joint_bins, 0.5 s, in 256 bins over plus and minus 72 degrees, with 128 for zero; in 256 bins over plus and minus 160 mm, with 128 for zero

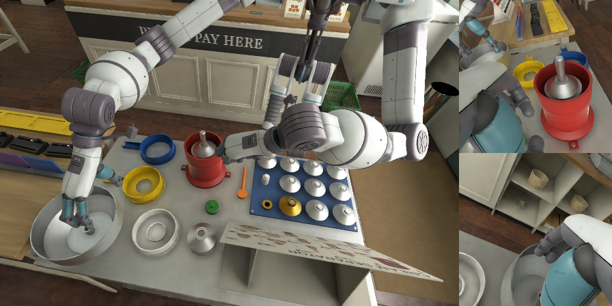R joints 69 44 -39 81 -134 65 -160, 875 -382 157, 0 0 -100, 100 3 0, 107, tips 21 -6 153, 30 121 154, 6 121 155. L joints 63 21 -44 104 67 -82 -2, 610 -89 183, -28 -12 -95, -43 90 1, 17, tips 24 -32 133, 25 -85 136, 8 -54 93. Torso joints 486. Camera 1017 26 712, -60 -22 -77, -37 93 3

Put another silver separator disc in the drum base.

128 128 128 128 128 128 128 228 128 128 128 128 128 128 128 128 128 113 147 132 151 128 131 123 38 128 128 128 128 128 128 128 128 128 128
